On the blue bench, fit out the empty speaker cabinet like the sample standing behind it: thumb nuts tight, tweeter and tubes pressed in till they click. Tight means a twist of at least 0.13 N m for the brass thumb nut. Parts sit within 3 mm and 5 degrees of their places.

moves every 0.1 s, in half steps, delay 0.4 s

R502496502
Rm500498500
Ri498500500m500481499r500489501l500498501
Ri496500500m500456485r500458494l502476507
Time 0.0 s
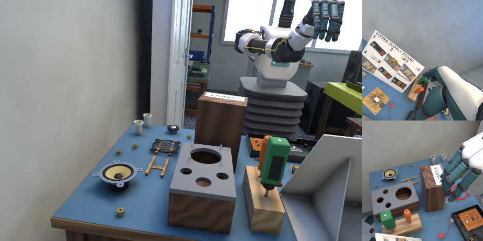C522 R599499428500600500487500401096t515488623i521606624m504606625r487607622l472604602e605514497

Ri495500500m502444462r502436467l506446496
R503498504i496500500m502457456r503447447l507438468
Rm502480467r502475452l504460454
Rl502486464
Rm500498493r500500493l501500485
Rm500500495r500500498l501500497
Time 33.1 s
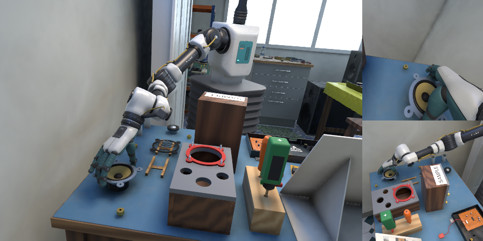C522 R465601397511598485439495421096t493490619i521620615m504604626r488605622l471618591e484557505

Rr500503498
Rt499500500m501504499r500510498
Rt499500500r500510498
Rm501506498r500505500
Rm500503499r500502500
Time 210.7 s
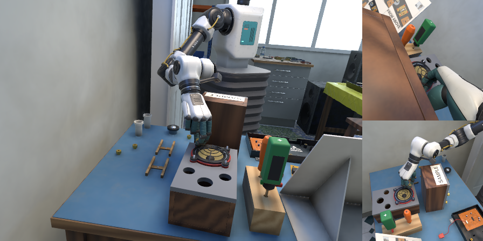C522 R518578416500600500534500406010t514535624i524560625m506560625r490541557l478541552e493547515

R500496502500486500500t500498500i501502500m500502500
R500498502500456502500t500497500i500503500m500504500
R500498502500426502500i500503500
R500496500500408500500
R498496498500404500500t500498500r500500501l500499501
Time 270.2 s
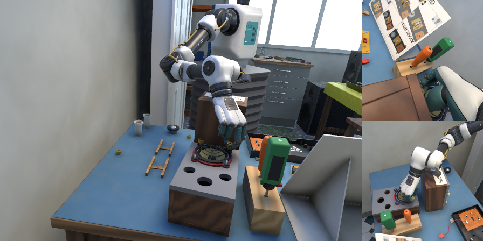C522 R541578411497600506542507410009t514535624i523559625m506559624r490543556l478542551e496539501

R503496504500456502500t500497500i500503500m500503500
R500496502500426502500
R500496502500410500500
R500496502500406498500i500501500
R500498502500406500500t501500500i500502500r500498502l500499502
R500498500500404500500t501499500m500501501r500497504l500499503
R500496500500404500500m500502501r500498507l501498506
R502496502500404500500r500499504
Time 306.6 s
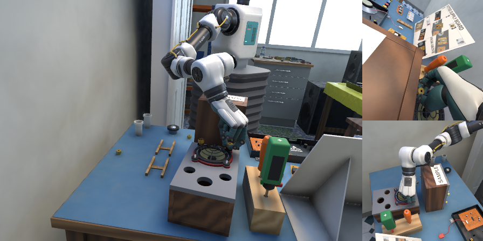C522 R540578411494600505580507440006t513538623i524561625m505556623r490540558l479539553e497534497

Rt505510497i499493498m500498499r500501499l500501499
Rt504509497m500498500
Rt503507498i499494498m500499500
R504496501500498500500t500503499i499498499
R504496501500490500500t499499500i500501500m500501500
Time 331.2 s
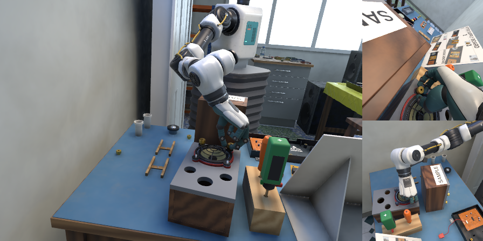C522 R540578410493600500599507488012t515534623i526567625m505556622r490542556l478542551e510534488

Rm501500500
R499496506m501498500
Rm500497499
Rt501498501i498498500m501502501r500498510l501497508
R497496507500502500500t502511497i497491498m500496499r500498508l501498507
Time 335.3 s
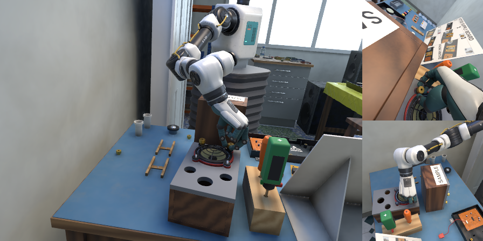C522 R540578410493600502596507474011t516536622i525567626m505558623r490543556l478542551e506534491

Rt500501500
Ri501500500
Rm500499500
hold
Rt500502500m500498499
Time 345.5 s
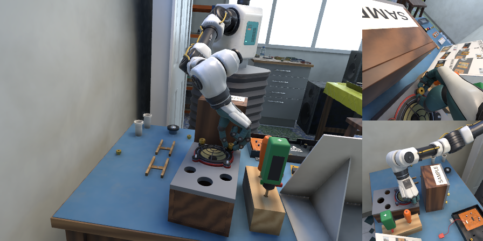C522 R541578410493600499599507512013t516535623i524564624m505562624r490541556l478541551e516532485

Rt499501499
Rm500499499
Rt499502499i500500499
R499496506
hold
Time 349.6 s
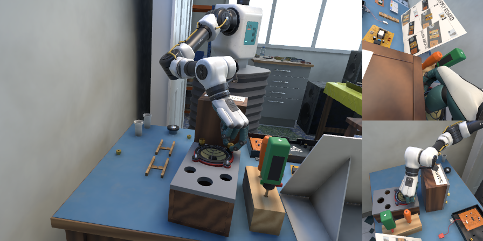C522 R541578411494600504576507435012t516535623i525563625m506562624r490543556l478542551e496536499

R503494504500422500500i499499500
R501494504500454500500
R501496506i500498500
Rt499502499i500498500
hold
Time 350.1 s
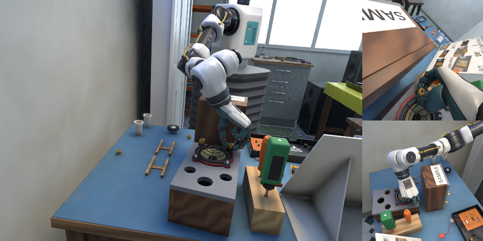C522 R541578410493600499599507508013t516535623i525562624m507562624r490543556l478542551e514533486

Rt499496501i499499502m500502501r500497510l501497509
R501496504500502500500i499503502m500501501
R500496502498510500500t501513496i498495498m499493497r500499507l501498506
R496496503498540500500t504531486i497485493m499483492r500501499l500501499
R496498503498574500500t506540478i497480491m499479489r500500497l501500497
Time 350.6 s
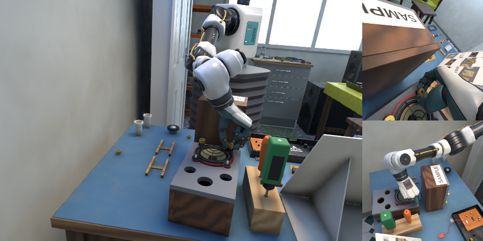C522 R541578410493600499598507520012t515534623i525560624m507563624r490543556l478542551e521530482

R499496504500594500500t504531485i497484494m499487494r500500497l501501497
R501494506500598500500t503529486r500500497l501501498
R503494506500598498500t504530484i496483493m499485493l500501498
R503496504498596498500t504529485m500486494r500501497l500500498
R502496502500594500500t503522490i497486495m500489496l500500498
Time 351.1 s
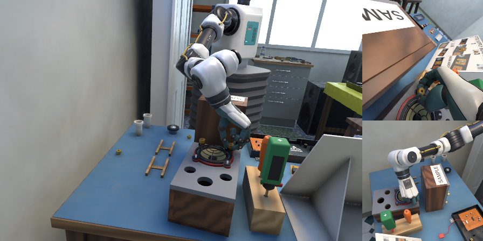C522 R541578410492600500599508489007t516538622i525560624m507559623r490540562l479539556e513534487

R503496504500574500500t503521491i496488496m499490496r500501497l500501498
R502496502500542500500t502518493i497491497m500492497l500501498
Rt501512495i499493497m500495497r500501498
R500496502500502500500t501506498i499496499m500497499l500501499
Rt501506498i499496498m500498499r500501499l500501499
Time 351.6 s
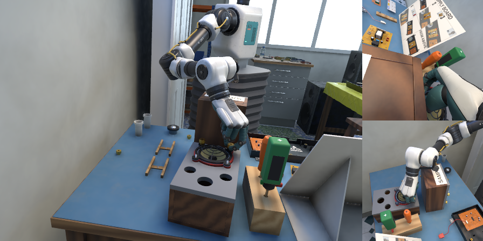C522 R541578411495600506563507422007t515538623i524560625m506559624r490541559l479540553e496536499

Rt501508497i499495498
R500496502500504500500t501511496i499493497m500496498
R500496502500516500500t501513495i498492497m500494497
R500496502500528500500t502517494i498490497m500492497
R500496502500524500500t502519493m500492497
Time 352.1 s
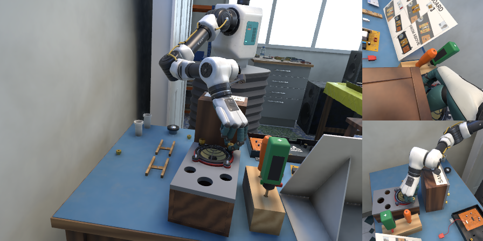C522 R541578411497600506554507416009t515536623i524561625m506560624r490542556l478542551e496537501

Rt502520492i498488496m500491497
hold
Rt502517493i498489496m500492497
Rt501515494i498491497m500494497
R500496502500498502500t501507498i499496499m500497499
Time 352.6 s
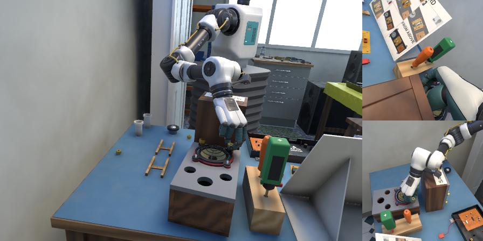C522 R541578411498600506542507409008t515537623i524560625m506560624r490542556l478542551e497539501

R500496502500496502500t500500499i500501500m500501500
R500496502500474500500t500498500i500502500m500502500
R500498502500442500500m500502500
R500496502500416500500t500499500i500501500
R500496502500406500500
R503496504500404500500
R503496504500404500500
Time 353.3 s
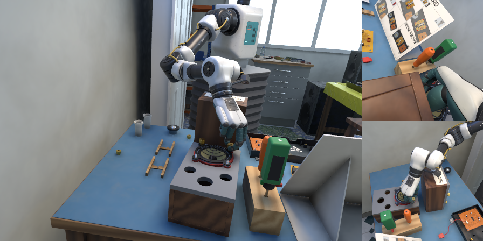C522 R541578411496600506551507414012t515535623i524562625m506561624r490542556l478542551e497539501

R502496502500404500500
R500496502500404500500
R503496504500414500500
R501496506500444500500
R501496506t499500500
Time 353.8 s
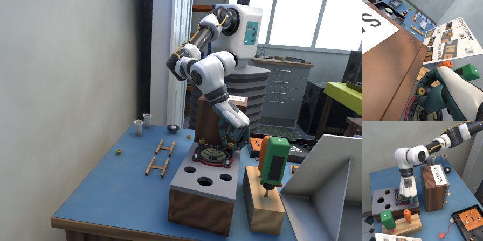C522 R541578410493600502596507473014t515534623i524564625m506562625r490542556l478542551e504535493

Ri500498500
hold
Rt499496501r500498505l501498504
Rt501507498i499495498m500496498r500498509l501497508
R500496502498504500500t503525490i497487495m499487494r500499506l501498506
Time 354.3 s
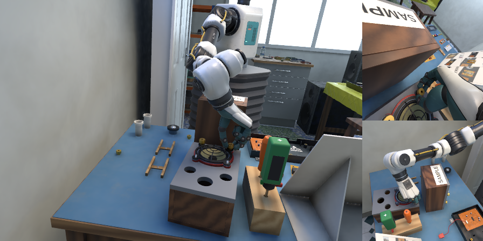C522 R541578410493600499598507521014t516534623i524563625m506562625r490542556l478542551e522530482

R498498502498530500500t505538480i496481492m499481491r500501500l500500501
R496496503498562500500t505535481m499484492r500500497
R499496504500588500500t504536479i497480491m500484492r500500497l501500498
R499496504500596500500t503534480i498478491m500485492r500500497l501501498
R501496504500598500500t501531483i498479491m500486493l501501498
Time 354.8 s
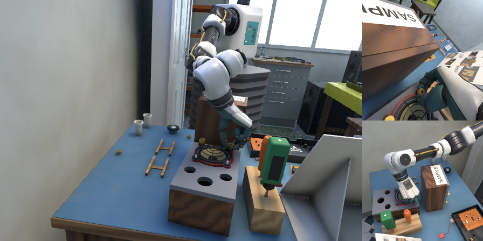C522 R541578410493600499598507519008t516536622i523560624m506559623r490541563l479539557e522530482

R501496506500596500500t499528485i498483493m498488494r500501497l500500498
R503496506498596500500t498524489i497487495m499490496l500500498
R503494504498586498500t498520491i498489496m500493497r499501498l500500498
R502494502498554498500t498517493m501493497
Rt499515494i498491497m501494497r499501499l500501499
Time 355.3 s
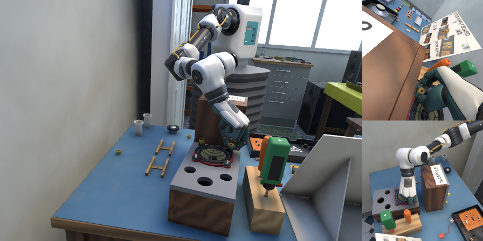C522 R541578410493600504586508450006t518538622i524560625m506558623r490541559l479541554e502535494

R500496500t499513495i498492497r500501499
Rl500501499
Rt499516494
R500496502500512500500t500517493i498491497m499493497
R500496502500526500500t500520491i498490496m499491496
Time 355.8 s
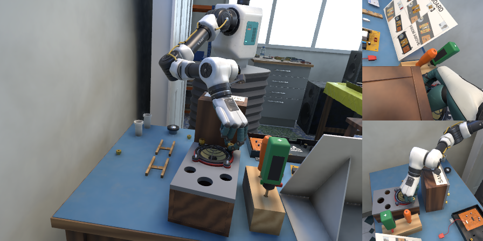C522 R541578411497600505554506416008t515537623i524560625m506560624r490543556l478541551e496537501

R500496502500528500500t500521491i498489496
Rt501524489i498486495m500488495
Rt501525489
Rt501524489
Rt501523490i497488496m500489495
Rt500515494i498493497m500493497
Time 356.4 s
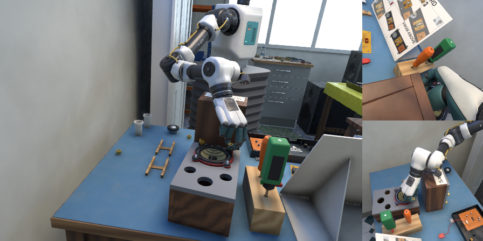C522 R541578411498600506543506410008t515537623i524560624m505559624r490543556l478542551e496539502

R500496502500498502500t500504499i500498499m500498499
R500496502500486502500t500499500i500501500m500501500
R500496502502456500500t500498500i500502500m500502500
R498496502502426500500
R500496502500408500500
R500496502500404500500m500501500
R502498502500404500500
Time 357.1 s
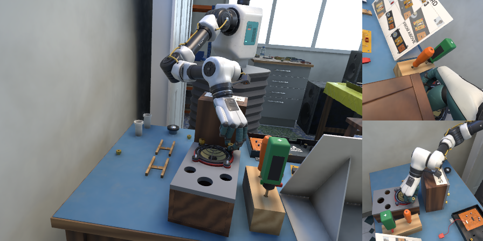C522 R541578411496600506547507412011t516535623i525561625m506560624r490543556l478542551e497539501

R503496504500402500500i500498499
R501496504500402500500i500497499
R500496502500406500500
R503496504500432500500
R501496506500466500500t499499500
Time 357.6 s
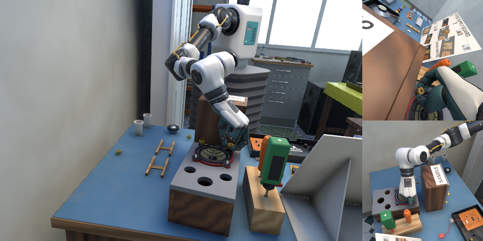C522 R541578410493600503594507466013t515535623i525564625m506562624r490543556l478542551e502535494

Rm500499500
hold
Rt499500500
Rt501509498i498496499m500496498r500497509l501497508
R501498504500502500500t503526489i497488496m499487494r500498507l501498506
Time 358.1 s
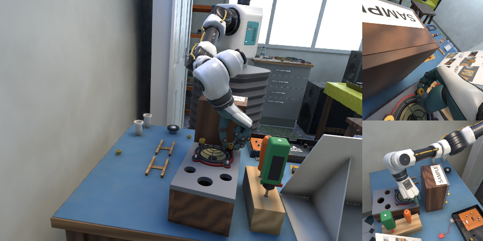C522 R541578410494600499598507520013t516534623i525562624m506562624r490543556l478542551e521530482

R501498504498516500500t506539478i496480492m499480490r500499503l501499503
R499496504498548500500t506539477i496479491m499480490r500501497l500501498
R499496504498578502500i496478491
R499496506500594500500t504536479m499484492r500501497l500501498
R501496506500596500500t503534481i498480492m499485493r500501497l500501498
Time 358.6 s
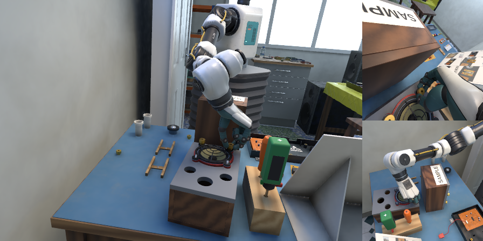C522 R541578410493600499598507519009t516537622i524561624m506560623r490540562l479539557e522530482

R503496504500598498500t502530484i498482493m500488494l500501498
R502496502498596500500t502525488i498484494m502491496l500501498
R503496504500594500500t501522490i498487495m499491496r499501498
R505496503498568500500t500518493i498489497m499493498
Rt500515494i498491497m500494498
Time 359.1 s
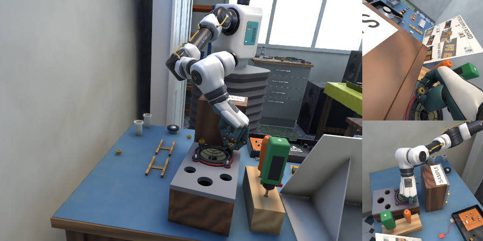C522 R541578411493600503589508456006t516539622i524562625m505558623r490542558l478541553e503535493

Rt502514495m500495498
R500496500500502500500t503513496i498494498m500495498
Rt503512496
Rt503514495
Ri498493498
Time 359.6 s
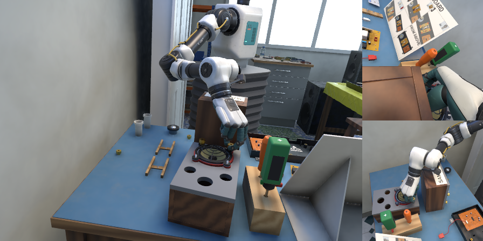C522 R541578411496600505554507416008t513537623i524560625m506559624r489543556l478542551e496538501

R500498502500506500500
R500498502500520500500
R500498502500528500500
hold
R500496500500508500500
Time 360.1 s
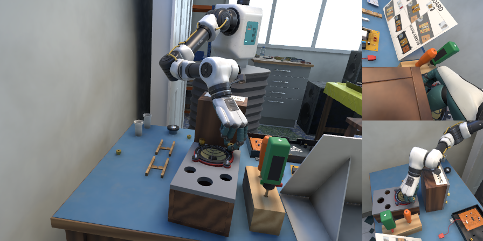C522 R541578411496600505554507416008t514537623i524561625m505559624r489543556l478542551e496538501

hold
hold
R500498502500498500500t502509497i499495498m500497499
R500498502500490500500t500501500i500499500m500499500
R500498502500462502500t500498500i500502500m500502500
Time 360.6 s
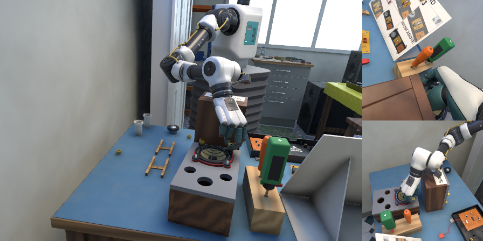C522 R541578411497600506542507409008t514537623i524561625m505559624r489543556l478542551e497539502

R500498500500430502500t500498500i500502500m500503500
R500498502500410500500
R502496502500404500500t500499500
R502496502500404500500
R502496502500404500500
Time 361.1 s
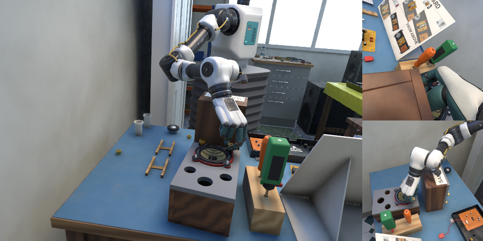C522 R541578411496600506554507416011t514535623i525563625m505560624r489543556l478542551e496538501

R500496502500402500500
R500496502500402500500
R503496504500424500500t497499500
R503496504500460500500m500499500
Rt497499500
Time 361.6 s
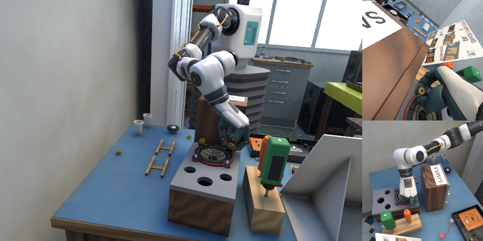C522 R541578410493600502597507478014t516534623i525564625m505562624r489543556l478542551e505535492

Rm500499500
hold
Rt501497501i499498500m501500501r501497510l501497508
R501498504t503514495i498491497m501493497r501498509l501498507
R501498504500512500500t505531486i497483494m500485493r500499505l501499504
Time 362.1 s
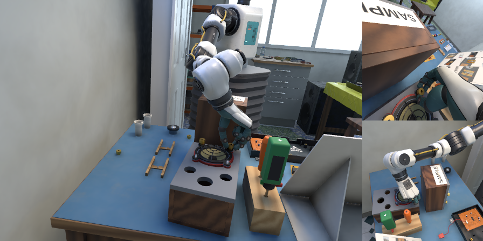C522 R541578410494600499598506520013t514534623i524563625m505562624r489543556l478542551e522530482

R499498504498542502500t506535482i497481492m499483491r500501498l501501498
R499496504498574502500t504527488i497487495m499489495
R499496506498592500500i497486495m499488495r500500497
R501496504500596498500t504527487i497485494m500487494r500500497l500500498
R503496504500596498500i497484494l500500498
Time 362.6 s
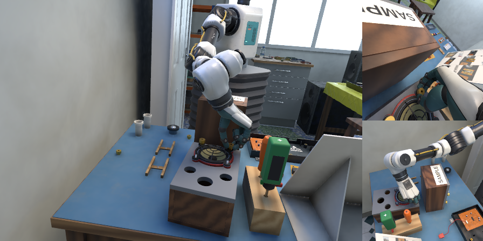C522 R541578410493600499599507515008t514537622i524560624m506559623r490541563l479540557e521530482

R503496504500596498500
R503496504498596500500t503523489i497487495m500489495r500501498l500501498
R502496502498574500500t503520491i498488496m500491496
R502496502500540500500t502518492i498489496m500492496
Rt502517494m500492497r499501499l500501499
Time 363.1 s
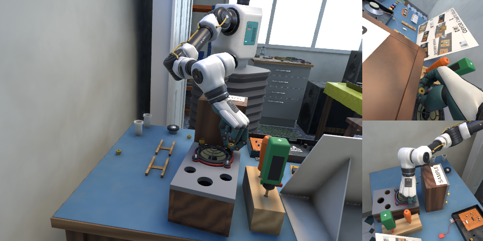C522 R541578411494600504583507445007t515538623i524561625m506559624r490541559l479540553e501535495

R500496500500502500500t502516494i498490497m500493497r499501499
Ri499491497
R500496502t502516494m500494497r500501499
R500496502500504500500t501515494i499492497
R500496502500518500500i498492497
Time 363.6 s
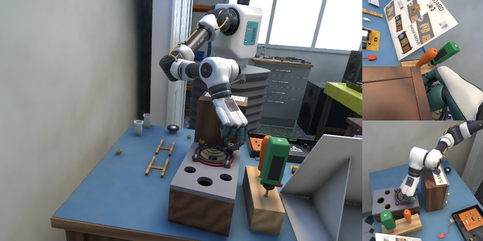C522 R541578411496600506554507416008t514537623i523561625m506559624r490542557l478542551e496538500

R502496502500528500500
R502496502500524500500
Rt502517493i498490497m500493497
Rt502520492i498489496m500491496
hold
Rt502519493i498490497m500491497
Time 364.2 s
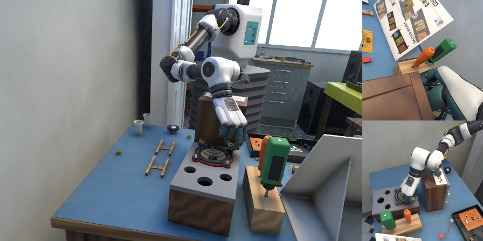C522 R541578411497600506544507410008t514537623i524561625m506560624r490543556l478542551e496539501

R500496502500498500500t501509497i499495499m500496499
R500496502500496502500t500499500i500501500m500501500
R500498502500474502500t500498500i500503500m500503500
R500498502500442500500
R500498502500416500500
R500496502500406500500
R502496502500404500500
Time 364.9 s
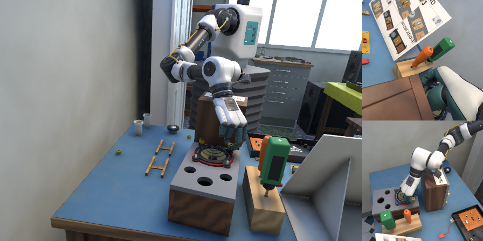C522 R541578411497600506542507410009t514536623i524561625m506560625r490543556l478542551e497539501

R502496502500402500500i500499500
R500496502500402500500m500499499
R500496502500404500500
R501496504500414500500t499499500
R503496506500444500500
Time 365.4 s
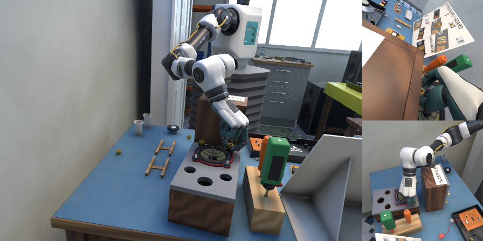C522 R541578410493600504587507451014t514535623i524564625m506563625r490543556l478542551e500535495

Rt498499500
Ri500499499
hold
Rt499495501i499499500m500503501r500498505l500498504
R500498502t501507498i499496499m500497499r500497509l501497508
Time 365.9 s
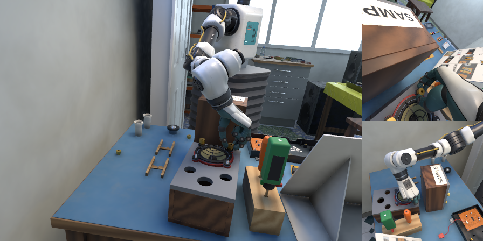C522 R541578410494600499598506518014t515534623i524563625m506562624r490543556l478542551e521530482

R500498502500504500500t503525490i497488496m499489495r500498506l501498505
R498498500498528500500t506540478i497480491m499480490r500500501l501500500
R498496502498562500500t505536480i497481492m499483492r500500497
R499496504498588500500t506537478i496479491m499484492r500500497
R501494504500596500500t504535479r500500497l500501498
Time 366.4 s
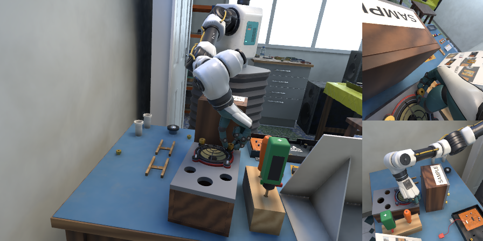C522 R541578410493600499598507520014t515534623i524562625m506563624r490541560l478540555e522530482

R502494502500596500500t503533481m501486493l500501498
R502494500500596500500t499529484m502490495r500501497l500501498
R502494502498598500500t496527486i502479492m502493497l500501498
R503494504498586500500t494526487i503482493m501495497
R502494502498556498500t493524488m501495497r500501499
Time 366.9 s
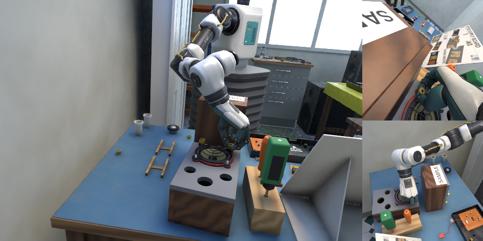C522 R541579411493600502596507472005t519539622i520563625m503557622r490541560l479540554e506535491

Rt493521490i499484494m501495497l500500499
Rt494518492i497488496r499501499
Rt494516493i497490497m500495498r499501499
Rt494516493i498491497m500496498
R500496500500510502500
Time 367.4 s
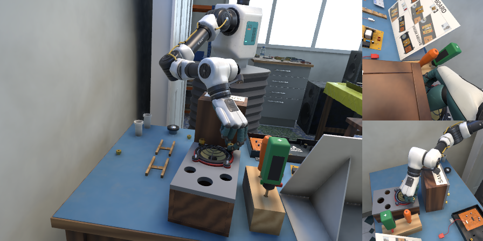C522 R541578411496600506556507417006t519538622i524561624m506558623r490542557l478542552e496537500

R500496500500524502500t496518492i498490496m500495498
R500496500500526500500t498521492i498488496m500491497
R500496500500516500500t500522492i498487496
hold
Rt502521491i497490496
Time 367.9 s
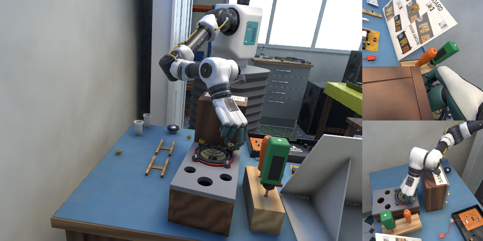C522 R541578411497600505552506415008t514537622i524561625m506560623r489543556l478542551e496538501

Rt502517493i497492497m499492497
Rt502511496i498495498m500495498
Rt502509497i499496499m500496499
Rt502508498
hold
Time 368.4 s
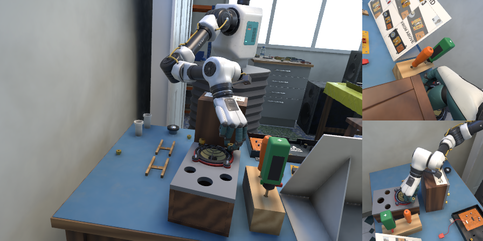C522 R541578411497600505541506409007t511537623i525558625m506560624r489543556l478542551e497540502

Rm500497499
Rt502507498i498496499
Rt502506498i498497499m500498499
Rt502505498
Rt502504499i499497499m500499500
Rt501502500i500499500
R498498502502496502500t499500500i501500500m500501500
R498498502502474502500t499498500i500502500m500502500
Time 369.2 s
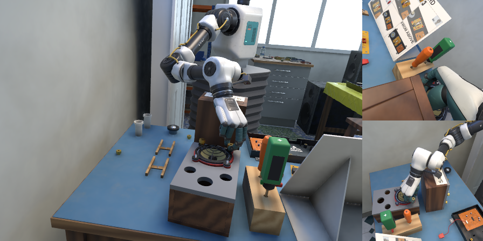C522 R541578411497600505542506409009t512536624i524560625m506560625r489543556l478542551e497540502

R498498502502442500500t499497500i500503500m500504500
R500498500500416500500m500503500
R500498500500404500500
R502496502500404500500m500499500
R503496504500404500500
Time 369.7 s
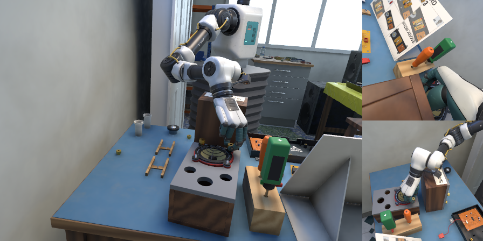C522 R541578411496600506546507412012t513535624i525561626m506561625r489543556l478542551e497539501

R500496502500404500500
R500496500500402500500i499499499
R502496500500414500500t494499500
R502498502500444500500t493497500
R501498506t495496500
